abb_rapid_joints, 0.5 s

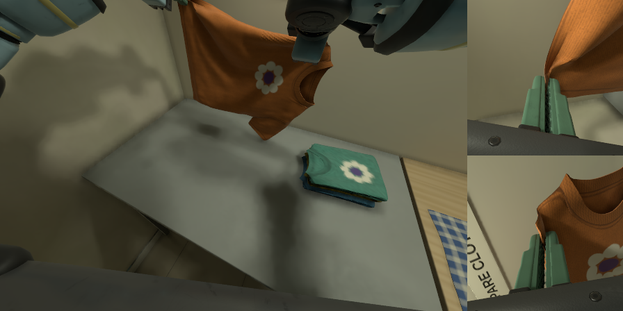R joints 153 22 -102 98 56 -90 3, 642 -127 1162, 84 -30 -45, -42 15 -89, 4. L joints 136 31 -74 72 62 -62 -60, 760 196 1224, 88 -17 -44, -42 14 -89, 3. Torso joints 358. Base. Head 6 49. Camera 209 8 1256, 66 7 -75, 10 -99 0
T_ROB_R: MoveAbsJ [152.7,21.8,-101.7,97.5,56.1,-90.5,2.9], vmax, fine, tool0;
T_ROB_R: g_MoveTo 4.3;
T_ROB_L: MoveAbsJ [135.8,31.1,-73.8,71.9,62.0,-62.0,-59.9], vmax, fine, tool0;
T_ROB_L: g_MoveTo 3.2;
Set_torso [357.8];
Set_base [0.0,0.0,0.0];
Set_head [5.7,48.8];

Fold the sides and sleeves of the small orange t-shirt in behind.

T_ROB_R: g_MoveTo 5.8;
T_ROB_L: MoveAbsJ [135.8,31.1,-73.8,71.9,62.0,-62.0,-59.8], vmax, fine, tool0;
T_ROB_L: g_MoveTo 5.7;
Set_base [0.0,0.1,0.0];
